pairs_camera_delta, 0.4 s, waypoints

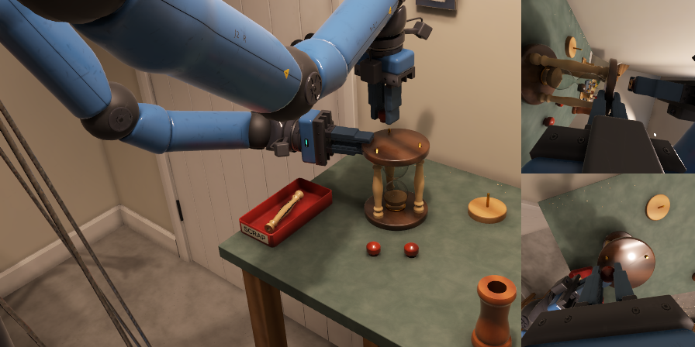R 224 -109 1122, 12 83 54, 66 33 -67, 23. L 193 -56 1142, 89 14 -43, -12 -85 -52, 13. Base. Camera 718, -12 -84 -52

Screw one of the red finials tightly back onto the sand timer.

R: position x=+8 y=-5 z=+7 rotation rx=-1.1 ry=-1.7 rz=-0.7 grip=-22 | L: position x=-1 y=+0 z=-1 rotation rx=+0.0 ry=+0.1 rz=-0.1 grip=-13 | base forward=+0 left=+0 turn_left=+0.0
